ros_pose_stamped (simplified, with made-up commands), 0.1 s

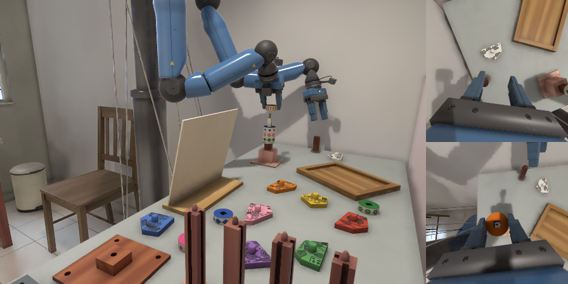R 383 -8 231, 13 55 -82, 97 -24 0, 46. L 585 151 166, 22 -27 -94, -78 -62 0, 52. Base. Camera 380 -1071 346, -20 95 -24, 98 21 0
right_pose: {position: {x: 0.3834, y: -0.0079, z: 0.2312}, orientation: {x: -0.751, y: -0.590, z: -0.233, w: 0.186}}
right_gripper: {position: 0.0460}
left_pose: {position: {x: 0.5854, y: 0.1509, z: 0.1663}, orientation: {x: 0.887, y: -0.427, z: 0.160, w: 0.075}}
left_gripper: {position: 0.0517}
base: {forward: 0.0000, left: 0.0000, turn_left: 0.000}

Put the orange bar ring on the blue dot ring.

right_pose: {position: {x: 0.3825, y: -0.0080, z: 0.2291}, orientation: {x: -0.751, y: -0.590, z: -0.233, w: 0.186}}
right_gripper: {position: 0.0360}
left_pose: {position: {x: 0.5853, y: 0.1506, z: 0.1664}, orientation: {x: 0.887, y: -0.427, z: 0.160, w: 0.075}}
base: {forward: 0.0001, left: 0.0000, turn_left: 0.000}
